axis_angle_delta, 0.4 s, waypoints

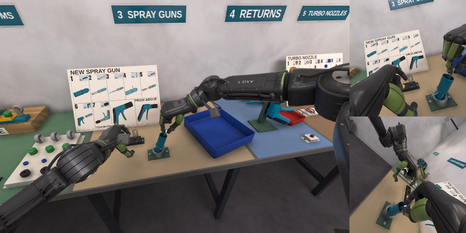R 537 -72 914, 10 29 -95, 3 96 29, 0, tips 16 37 124, 16 54 125, 7 45 63, -10 43 56, -22 41 51. L 526 62 887, 37 -44 -82, -93 -15 -33, 41, tips 16 -8 119, 15 -84 121, 6 -44 74, -10 -40 66, -22 -39 60. Base. Head -11 35. Camera 109 -18 1284, 80 -16 -58, -20 -98 0

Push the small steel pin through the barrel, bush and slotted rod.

right position: 0.0 0.0 0.0; gripper: 0.0; thumb: 0.1 0.8 -0.2; index: 0.1 -0.8 -0.3; middle: 0.0 -0.1 0.0; ring: 0.0 0.0 0.0; little: 0.0 0.0 0.0
left position: 0.3 -0.5 -0.7; rotation: 0.83 -0.38 0.41 4.1; gripper: 1.6; thumb: 0.1 -1.8 -1.3; index: 0.2 1.6 -1.3; middle: 0.0 0.0 -0.1; ring: 0.0 0.0 0.0; little: 0.0 0.0 0.0
base: 0.0 0.0 0.0
